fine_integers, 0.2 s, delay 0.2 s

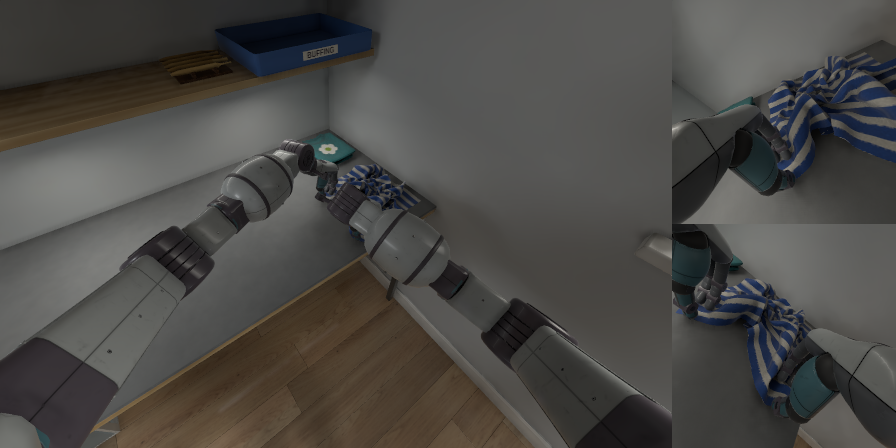R 724 -90 820, 1 0 -100, 75 -66 0, 27, tips 21 30 153, 30 78 155, 6 77 155. L 912 33 821, 0 -1 -100, -84 54 0, 21, tips 21 -34 154, 29 -73 155, 6 -78 155. Base. Head 0 49. Camera 161 0 1493, 66 0 -75, 0 -100 0
72446,-9035,82047,28609,12978,134,2735,2126,3007,15330,2974,7817,15450,594,7747,15453,91213,3273,82115,14957,-27542,87,2148,2078,-3374,15409,2950,-7283,15517,581,-7842,15470,0,0,0,-7,8496

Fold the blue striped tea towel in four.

72962,-9578,81580,28552,12923,121,1233,2101,3831,15375,2972,7045,15455,593,6938,15462,91779,3007,81685,14971,-27562,144,247,2101,-4473,15352,2950,-6234,15501,583,-7026,15458,5,-11,-2,-2,8479
